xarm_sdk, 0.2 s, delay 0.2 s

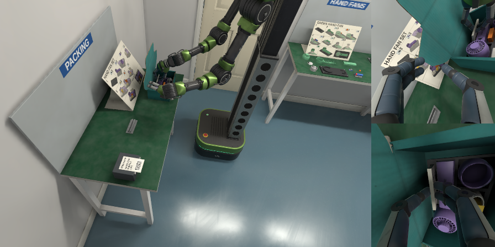R 600 136 62, 33 1 -94, -94 -3 -33, 2, tips 0 -11 145, 12 9 146, -12 9 146. L 576 377 192, 77 -56 -32, -56 -35 -75, 34, tips 0 26 145, 12 -25 147, -12 -25 147. Base. Camera 304 1349 1083, 3 -63 -78, -99 -14 8
right.set_servo_cartesian([599.8, 136.1, 62.2, -160.4, 0.1, -88.4])
right.set_gripper_position(16)
right.move_thumb(0.0, -10.9, 144.9)
right.move_index(11.5, 8.5, 146.0)
right.move_middle(-11.5, 8.6, 146.3)
left.set_servo_cartesian([575.8, 376.9, 192.4, -112.7, -35.3, -112.2])
left.set_gripper_position(226)
left.move_thumb(0.0, 25.6, 145.4)
left.move_index(11.5, -24.8, 146.9)
left.move_middle(-11.5, -25.2, 146.9)
base.move(0.0, 0.0, 0.0)

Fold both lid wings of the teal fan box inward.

right.set_servo_cartesian([602.7, 135.9, 63.8, -152.7, -0.1, -88.4])
right.set_gripper_position(66)
right.move_thumb(0.0, -13.9, 144.4)
right.move_index(11.5, 12.3, 146.2)
right.move_middle(-11.5, 12.3, 146.7)
left.set_servo_cartesian([575.9, 376.8, 192.4, -112.7, -35.3, -112.3])
left.set_gripper_position(227)
left.move_thumb(0.0, 25.9, 145.5)
left.move_index(11.5, -24.7, 147.0)
left.move_middle(-11.5, -25.1, 147.0)
